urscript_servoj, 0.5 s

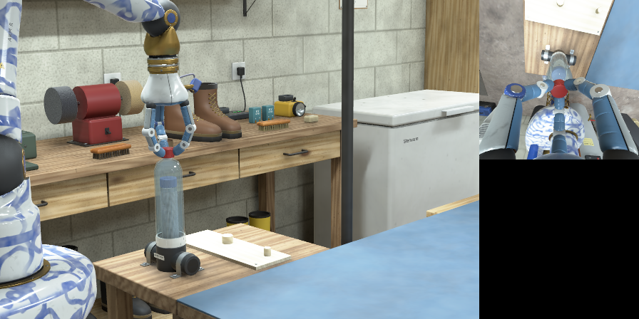R joints -61 20 -57 104 18 66 107, 463 103 243, 1 -1 -100, -33 -95 0, 20, tips 0 -18 145, 16 9 145, -15 9 145. Torso joints 574. Base. Camera -404 -1121 515, 64 74 -19, 76 -66 -2
servoj([-1.0672, 0.3480, -0.9943, 1.8136, 0.3127, 1.1452, 1.8734])
rq_move(220)
set_thumb([0.000, -0.018, 0.145])
set_index([0.016, 0.009, 0.145])
set_middle([-0.015, 0.009, 0.145])
set_torso([0.574])
set_base([0.000, 0.000, 0.0000])

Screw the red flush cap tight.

servoj([-1.2397, 0.5055, -1.2907, 1.8197, 0.5158, 1.2109, 2.8536])
rq_move(246)
set_thumb([0.000, 0.003, 0.134])
set_index([-0.013, -0.005, 0.126])
set_middle([0.011, -0.008, 0.126])
set_base([0.000, 0.000, 0.0001])
